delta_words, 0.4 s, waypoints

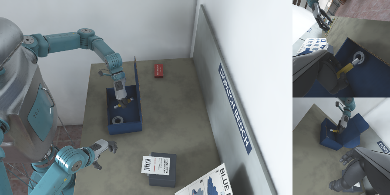R -191 901 453, 17 99 0, 51 -8 86, 67, tips 15 5 124, 21 88 125, 4 88 126. L -133 956 775, 24 97 3, -13 0 99, 5, tips 18 -32 107, 18 -59 108, 6 -45 63. Base. Camera 1046, -3 76 65, 100 3 0

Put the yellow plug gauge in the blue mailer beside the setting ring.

R right 0 open 1t500500501i500500500m500500500 L down 37 away 1 close 5t499495497i501507497m500500501 B500501500
